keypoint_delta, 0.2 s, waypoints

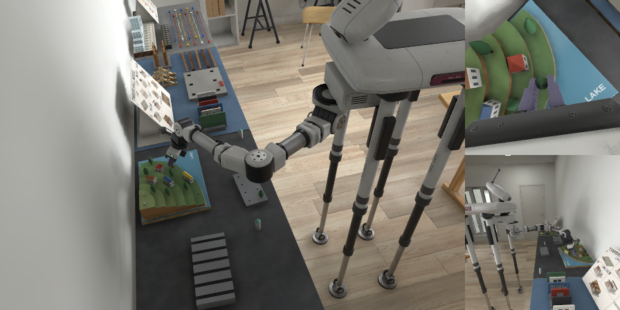R -343 1017 1082, -41 90 13, 29 0 96, 18. Base. Camera 1084, -5 68 73, 100 8 0

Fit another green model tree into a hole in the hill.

R500508500505500517495500483 B500500500
